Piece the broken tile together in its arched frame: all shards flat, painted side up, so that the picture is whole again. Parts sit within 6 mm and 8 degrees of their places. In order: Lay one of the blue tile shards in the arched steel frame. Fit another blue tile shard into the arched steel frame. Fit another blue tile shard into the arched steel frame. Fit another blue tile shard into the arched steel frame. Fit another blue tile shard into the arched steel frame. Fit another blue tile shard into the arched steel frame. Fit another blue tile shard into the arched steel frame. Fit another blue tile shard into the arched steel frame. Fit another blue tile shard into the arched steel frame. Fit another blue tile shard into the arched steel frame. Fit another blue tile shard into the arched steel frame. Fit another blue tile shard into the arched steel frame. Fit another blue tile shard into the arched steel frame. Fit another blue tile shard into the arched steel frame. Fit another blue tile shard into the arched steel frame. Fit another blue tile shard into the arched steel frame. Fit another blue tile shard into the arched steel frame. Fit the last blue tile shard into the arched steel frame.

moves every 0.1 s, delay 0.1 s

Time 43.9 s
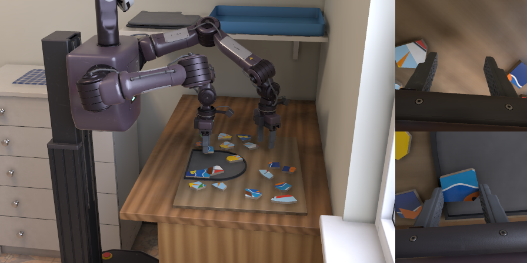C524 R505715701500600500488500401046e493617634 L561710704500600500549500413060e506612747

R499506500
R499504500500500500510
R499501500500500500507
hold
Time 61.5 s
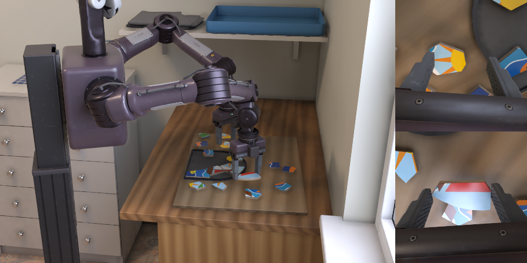C524 R534709643500600500588500547075e506611581 L524711717500600499428499430067e464609749

R463501528500495500500 L499504507e500508503
R468504525500495500500
R476506518
R485506511501498501500
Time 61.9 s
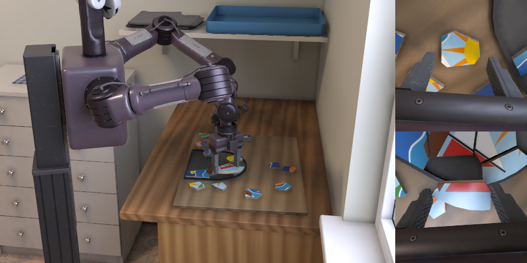C524 R520710654500600499585500553075e507611587 L524713720500600500430500429067e463611750

R493504505
hold
hold
hold
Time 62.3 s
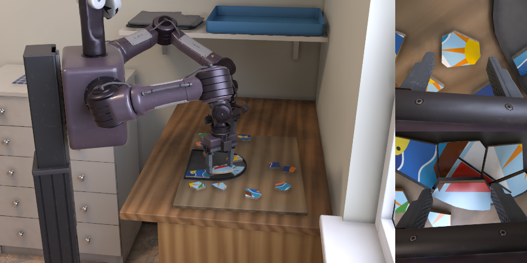C524 R516712657500600500584500554075e507613590 L524713720500600500430500429067e463611750

hold
R499499499
R499499498 L499499499
L499499498
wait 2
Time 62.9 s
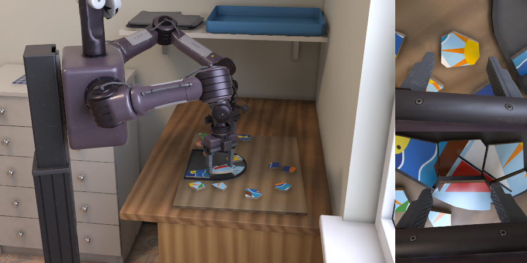C524 R516712657500600500584500554075e507613589 L524713719500600500430500429067e463611750

hold
R500504499500500499500 L499505500500498500500
R499508499 L500510500500497500500
R499508499 L500510500
R499506499 L500507499
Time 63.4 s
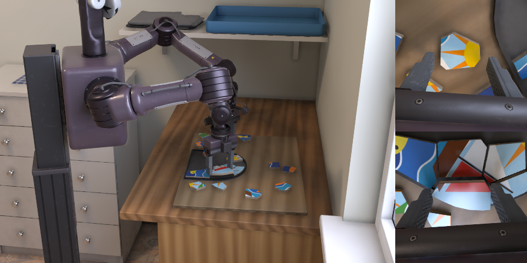C524 R516714657500600500584500554075e507614590 L524715720500600500431500427067e464612750

R499504499 L499504499
R499502499500500500510 L498502499500500500474
R499500499500500500507
hold
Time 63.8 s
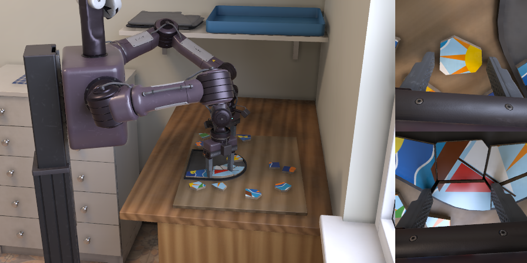C524 R516716657500600500584500554075e508615590 L524718720500600500432500427067e465614750

hold
hold
hold
R499498499 L499498499
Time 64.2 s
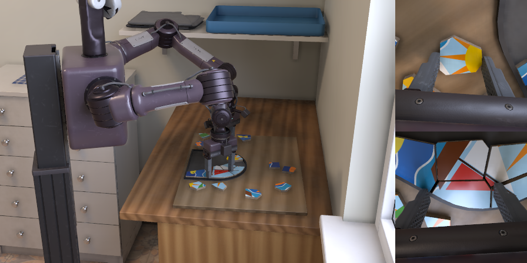C524 R516716657500600500584500554082e508615590 L524718720500600500432499427053e465614750

R499493499 L499490499
R501489499500501500478 L499483498500498500500
R511489495500508500500 L498485494500488500500
R524490490500517500500 L498490488500477500500
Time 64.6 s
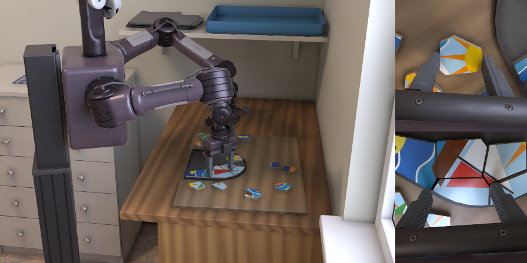C524 R517714657500600500584500554068e507614590 L524714719500600500433499426053e464612750

R537492485500525500500 L497492481500467500500
R545495482500530500500 L497492477500459500500
R547497480500532500500 L496494477500456500500
R547498481500532500500 L495496477500455500500e508508493
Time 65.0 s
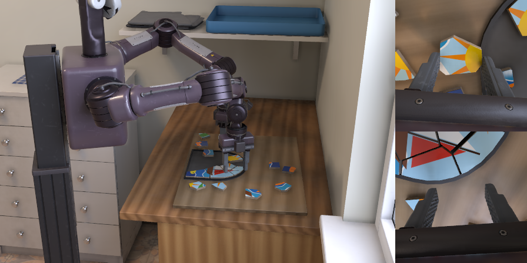C524 R532710651500600500598500521060e507614586 L523711712500600499474499403053e465614750

R548499481500532499500 L495497477500455500500e508503491
R547500482500531499500 L496497477500455500500e509500488
R544502482500529499500 L497498477500455500500e510499486
R540503484499527499500 L496499477500455500500e510498485
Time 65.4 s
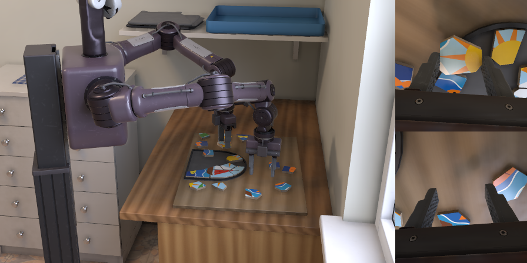C524 R554710643500600500596500472060e508618588 L522709702500600500542500409053e467615747

R528505488499520500500 L495500477500455500500e509499486
R516506494500512499500 L495499477500455500500e509499485
R507504497500505499500 L496499477500455500500e509500485
L496499477500455500500e509500484
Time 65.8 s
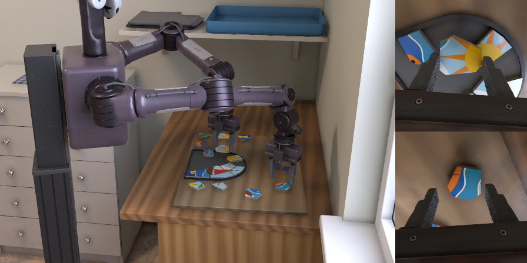C524 R567713638500600500583500444060e509623595 L520710692500600500590500456053e471614741

L496502479500457500500e509504485
L496504481500462500500e508502485
L497506486500472500500e506501488
L498505492500483500500
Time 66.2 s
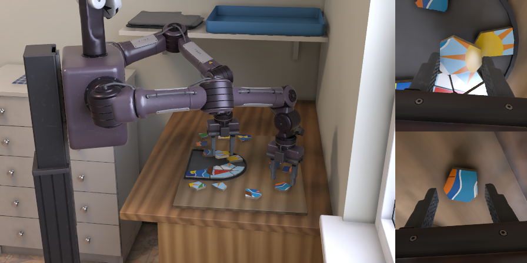C524 R568713637500600500582500443060e509623596 L519711682500600500598500519053e474614735

L498502497500492500500
L498500499
hold
hold
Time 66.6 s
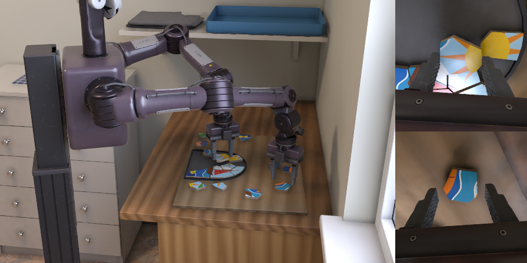C524 R568713637500600499582500443060e509623596 L519712680500600500594500535053e475615733

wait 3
L499500501500499500500
R497499500
hold
hold
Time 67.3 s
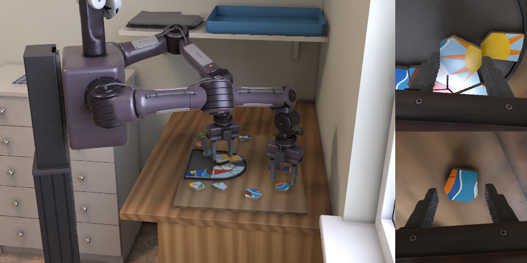C524 R568713638500600500582500443060e509623596 L519712680500600500594500535053e475615733

hold
R499505500 L499502500
R499510500 L498506501500499499500
R498510500 L498507501
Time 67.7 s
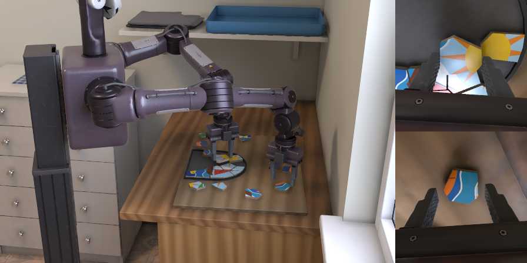C524 R568715638500600500582500443060e509624596 L519713680500600500594500535053e475616733

R498507499 L499505500
R498504499 L500503500
R498502499 L500502500
R498500500 L500500500
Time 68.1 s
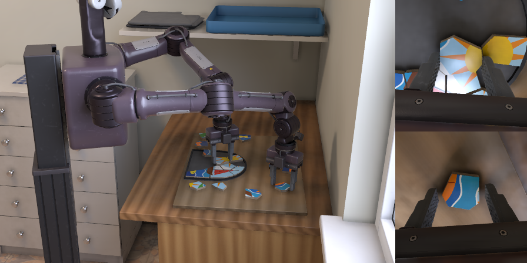C524 R568718637500600499582500443060e509626597 L519716680501600500593499536053e476617733

hold
L499499500
R498499500500500500475 L499499500499500500510
L499499500499500500507
L499500500500500500500
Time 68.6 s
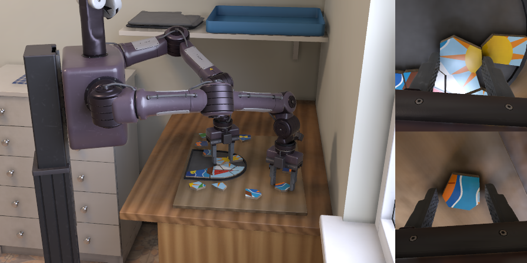C524 R568718638500600500582500443060e509626597 L519716680501600500593500536053e476618734

hold
hold
hold
R498497500 L498498500
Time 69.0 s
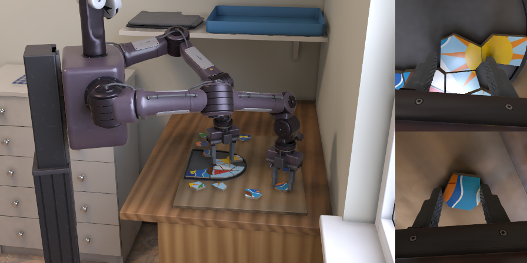C524 R568718638500600499582500443047e509626597 L519716680500600500593500536060e476618733

R498490500 L498493500
R497483501501499499500 L499488502500501500506
R488484508500495500500 L500488513500504500500
R477489517500491500500 L501491524500508500500
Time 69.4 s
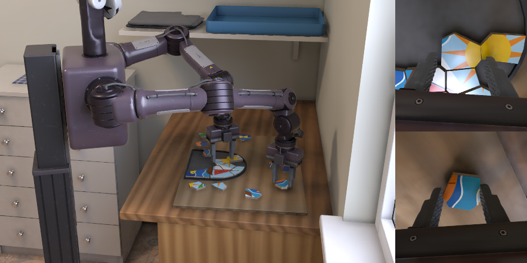C524 R568714638500600500583500444047e509624595 L519713680500600500594500535060e475616734

R466491527500488500500 L501493537500511500500
R460491532500485500500 L502494545500514500500e485491522
R458493535500484500500e498486510 L503495547500515500500e485491520
R458496534500484500500e497485516 L502498547500515500500e485494519
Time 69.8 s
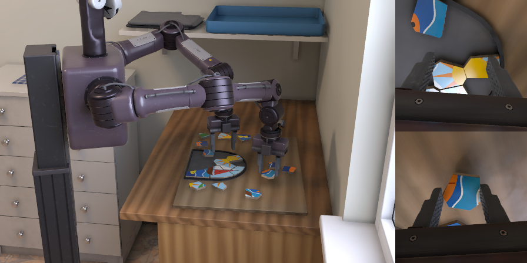C524 R555710649500600500592500460047e509619593 L520710695500600500598500520066e470613743

R458498533500483501500e497490517 L503500547500515500500
R458499533500483501500e498497519 L503499547500515500500
R459499533500484500500 L503499547500515500500
R459499533500484500500 L503499546501515500500
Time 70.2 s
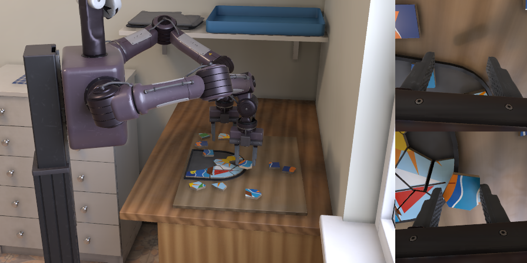C524 R534709666500600500599500487047e507614602 L522710719500600499600500493066e461610753

R458499533501483500500 L502502543501514500500e491506511
R459499533501483500500 L502504538500513499500e493509510
R461502531500485500500 L501506528500509500500e498509505
R465505527500487500500 L501506516501506500500e501509502
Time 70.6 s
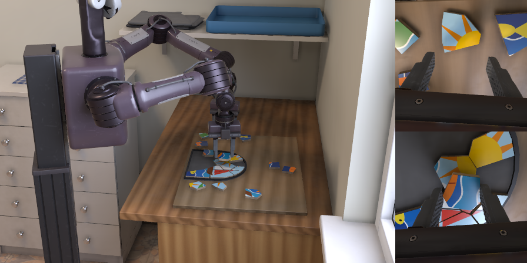C524 R518709679500600500599500510047e506614610 L523711736500600499597499475066e457611757

R475506519500490501500 L500503506
R485505511500494501500
R493503504501497500500
hold
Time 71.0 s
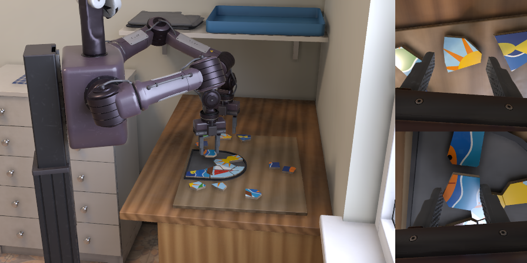C524 R506712689500600500597500526047e503615620 L524713741500600500595500470066e457614758

R499499498
hold
hold
hold
L499499498
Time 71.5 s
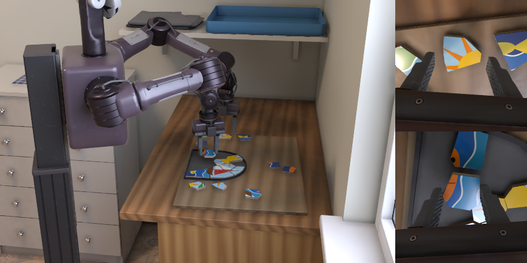C524 R506712689500600500597500526047e503615619 L524713741500600500595500470066e457614758

R500499498
hold
hold
hold
R498504500 L500505498500497500500
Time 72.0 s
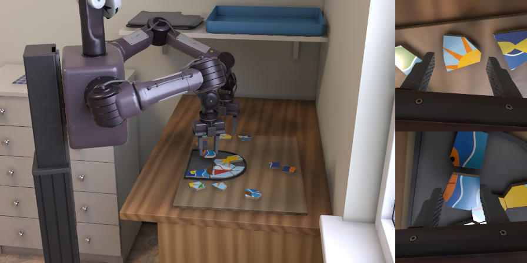C524 R507712689500600500597500526047e503615619 L524713740500600500595500470066e457614758

R496508501500501500500 L500511498500495500500
R497509500 L500510499
R499507499 L500507499500499500500
R501505499 L499504499
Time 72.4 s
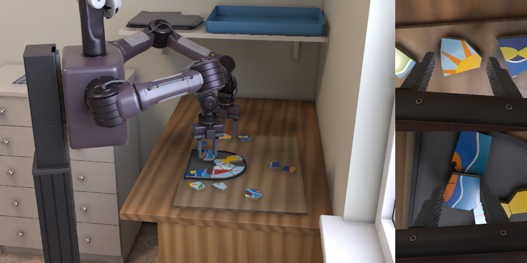C524 R506716689500600500597500525047e503617620 L524717740500600500597500474066e458616758

R502504499500500500510 L499501499500500500474
R501502499500500500507 L499500499
hold
hold
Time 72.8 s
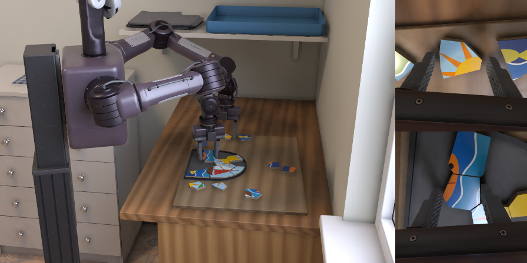C524 R506717689500600500597500525057e503618621 L524718740500600500597500474060e458617757

hold
hold
R499498499 L499497499
R499493499 L499490499
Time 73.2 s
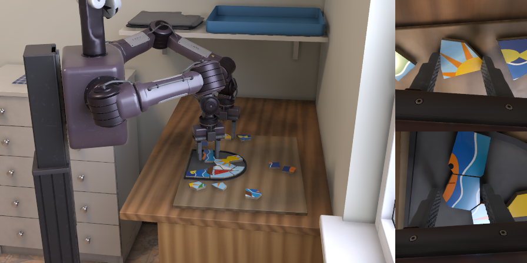C524 R506717689500600500597500525054e503618621 L524718740500600500597500474052e458617757

R499488498500502500504 L499484499
R497487491500511500500 L498487499
R495489484500523500500 L499494497500501500500
R495492477500534500500e505495481 L501496490500511500500
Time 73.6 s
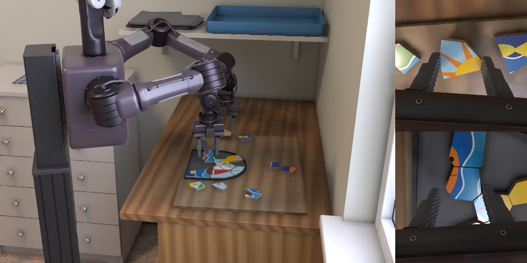C524 R505712686500600500600500508058e504616616 L524713740500600499596500474052e457614758

R494495472500542500500e505494478 L502494482501523500500
R492495470500545500500e505495475 L502492475501533500500
R492496470500546500500e504497475 L503491470500540500500e512496487
R493497471500546500500e502494477 L503493468500543500500
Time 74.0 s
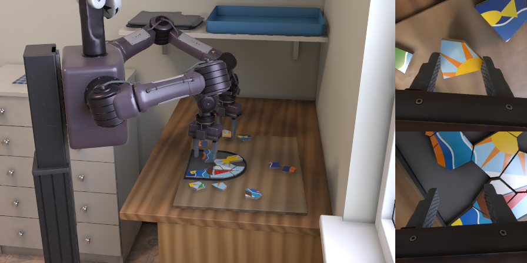C524 R503710674500600500583500444058e507614605 L525711730500600500574500432052e461611753

R492498471500545500500e502497476 L503495468500543500500
R492499471499545500500e503502474 L504496468499544500500
R493500470500546501500e500497476 L504497468500544500500e513498482
R493500471500546500500e499497475 L504498468500543499500e513503483
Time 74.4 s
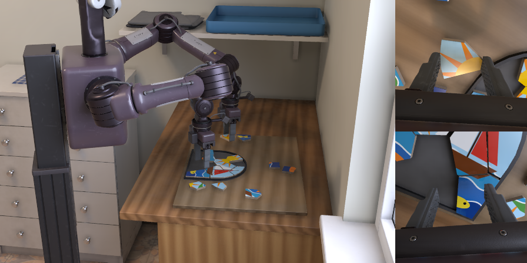C524 R500710661500600500527500404058e507612593 L527709716500600500515500401052e466608746

R493499471499545500500e500504473 L503499469500543500500
R492499471500545500500e498500473 L503499468500544500500
R493500472500545500500e496496475 L504499468500544500500
R493503473500543500500e496502476 L503499469500543500500e512498476
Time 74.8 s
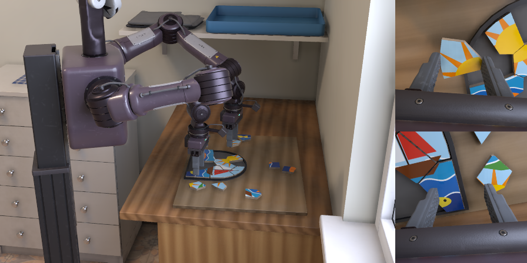C524 R497710648500600500460500409058e506611581 L529709702500600500450500413052e471606736

R493505476500538501500e497508477 L503499469499543500500e511502479
R495506483500528501500 L503499469499543500500e510499476
R497506489499517500500 L504500469500543499500e509496472
R498503495499508500500 L503502471500541499500e510501472
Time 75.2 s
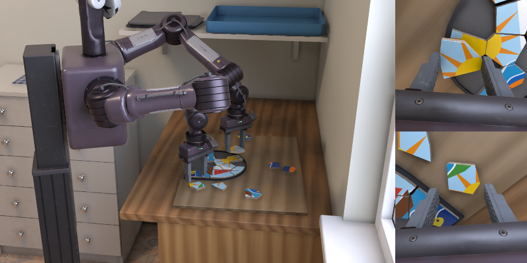C524 R495713640500600500424500434058e505615573 L531709688500600500407500463052e475605726

L502505475500537500500e510509478
L501506482500527500500
L501505489500516500500
L499503495499508500500
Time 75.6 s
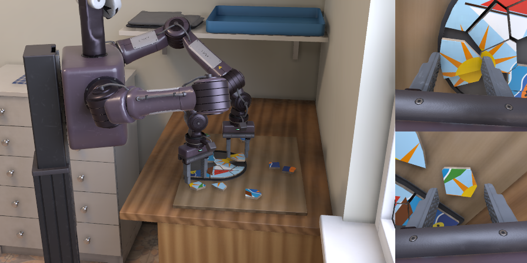C524 R495713640499600500423499436058e505615573 L533712680500600500400500502052e478606720

hold
L499499501
hold
hold
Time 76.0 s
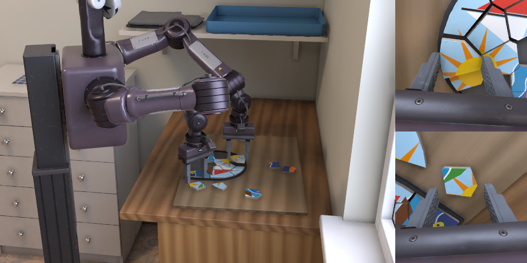C524 R495713640499600500423499436058e505615573 L533712679500600500400500506052e478607719

hold
L498499501
R499500501 L498499502
hold
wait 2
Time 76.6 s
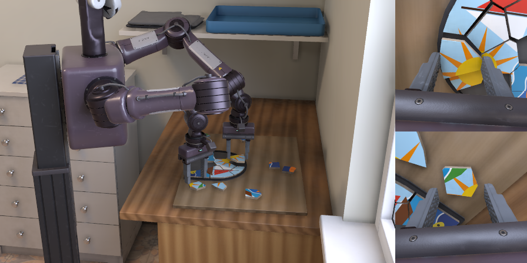C524 R495713640499600500423499436058e505615574 L533712679500600500400500506052e478607719

R498504500500500499500 L498503500501501500500
R498509499500499499500 L498507499501502499500
R499510499 L499508499
R499507500 L499506500
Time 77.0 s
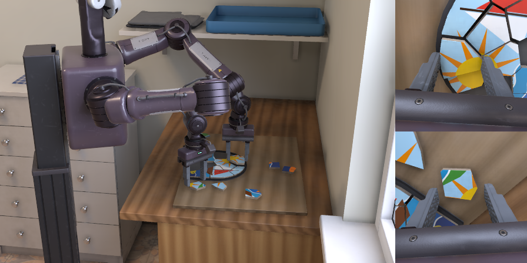C524 R495716640500600500424500435058e505616574 L532714679500600500400500508052e478607718

R499504501 L499503501
R499502501500500500474 L499501501500500500510
L499500500500500500507
hold
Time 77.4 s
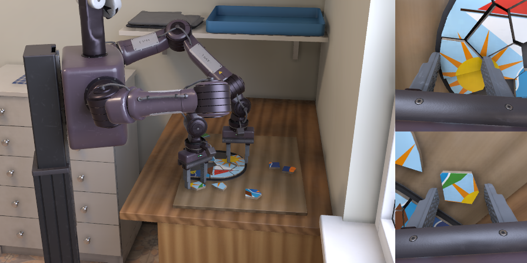C524 R495718640500600500424500435058e506618574 L533716679500600500400500508053e479609718

hold
hold
hold
hold
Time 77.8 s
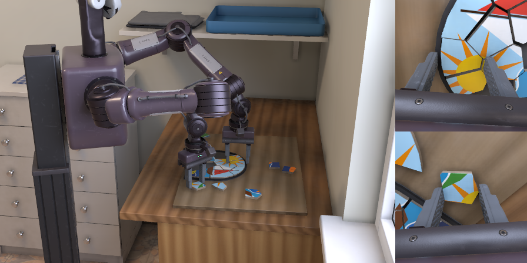C524 R495718640500600500424500435044e506618574 L533716679500600500400500508059e479609718

hold
R499498500 L498498501
R499491500 L498493501
R499484501500498500500 L499489503500498500513
R502484508500489500500 L501488514500489500500
R506489516500477500500 L504490528500478500500
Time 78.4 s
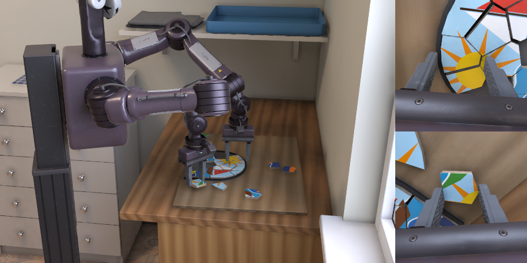C524 R495714640500600500425500434044e505616574 L533714680500600501400500507059e478607719

R510492524500466500500e503490522 L506493543499468500500
R512492529500459499500e502487528 L507495553499461500500
R513493530500456499500e501488530 L508497556500457500500
R512495529500455500500e500490530 L507498555501457500500
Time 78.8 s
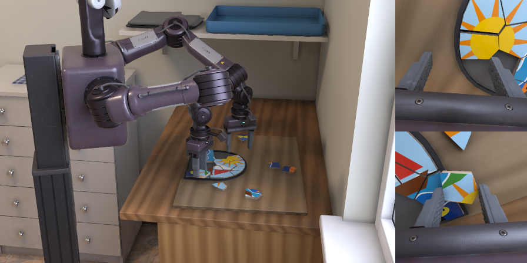C524 R500710649500600500464500407044e506611583 L535710697500600500408500462072e475608730

R512497529500455500500e499491531 L507498554501458500500
R513498529501455499500e498492531 L507500553500458500500
R513499529501454499500e496492531 L507501551500460500500
R512500529500454500500 L506503546500464500500
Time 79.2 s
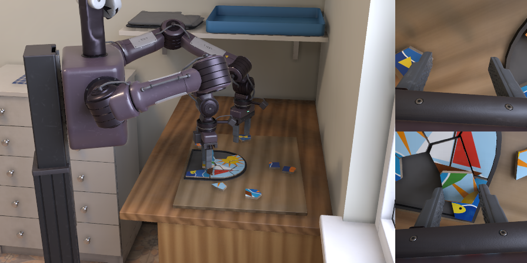C524 R506709663500600500531500405044e505606596 L539710721500600500451500413072e471613740

R513499528500455500500 L504506532501474500500
R513498528501455500500 L502507519501485500500
R513499528501455500500 L501504507501493499500
R512500527501455500500
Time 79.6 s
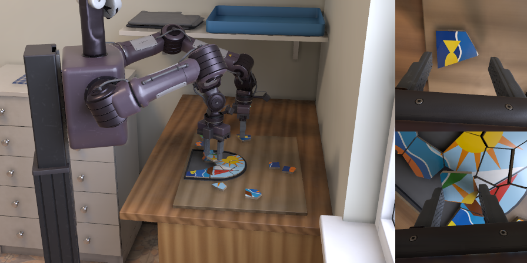C524 R512709678500600500589500455044e501603614 L542713737499600500491500400072e471618743

R512502526501457500500
R511504524500462499500e491508529
R508506517500472499500e496514520
R504506509501483500500e500514511
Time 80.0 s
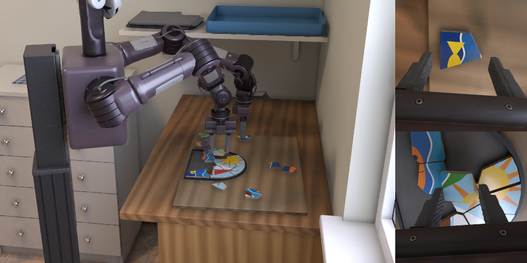C524 R517710688500600500600500509044e498604624 L542713737500600500492500400072e471618743

R501503503501492500500e501509505
L498498498
hold
hold
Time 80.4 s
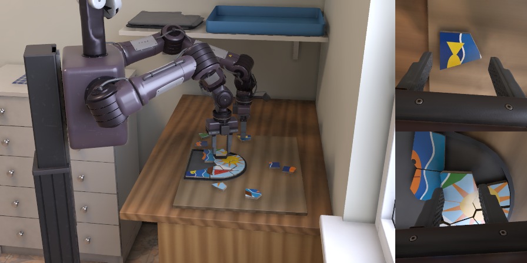C524 R518712691500600500597500525044e498607626 L542713737500600500492500400072e471618743

hold
hold
R500499498 L499499498
R500499497
L499499498
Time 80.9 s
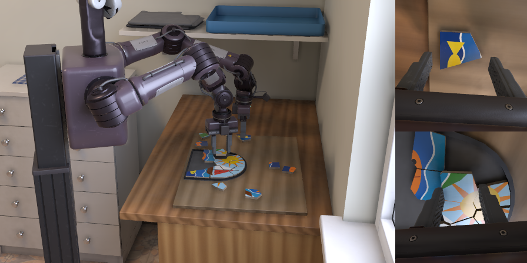C524 R519712691500600500597500525044e498607626 L542713737500600500492500400072e471618743

hold
hold
hold
R499503499 L499504499
R499506499e503512503 L499509500
